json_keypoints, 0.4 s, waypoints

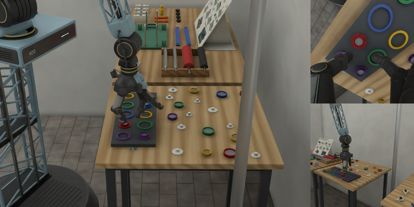R 568 -17 70, 0 0 -100, 41 91 0, 42, tips 0 -34 176, 30 123 159, 0 32 179, -30 119 162. Camera 1299 -1281 934, -39 78 -49, 90 44 0
{"arm": {"points": [568.8, -18.0, 190.0, 555.8, -45.7, 69.9, 581.2, 10.8, 70.1], "thumb": [0.0, -33.6, 176.3], "index": [30.3, 123.0, 158.6], "middle": [0.0, 31.6, 178.5], "ring": [-30.3, 119.0, 162.0]}}

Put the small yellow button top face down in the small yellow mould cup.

{"arm": {"points": [735.0, -25.7, 189.2, 722.5, -53.6, 69.1, 747.9, 2.9, 69.3], "thumb": [0.0, -34.4, 176.2], "index": [30.3, 125.9, 155.5], "middle": [0.0, 31.4, 177.7], "ring": [-30.3, 124.9, 156.5]}}
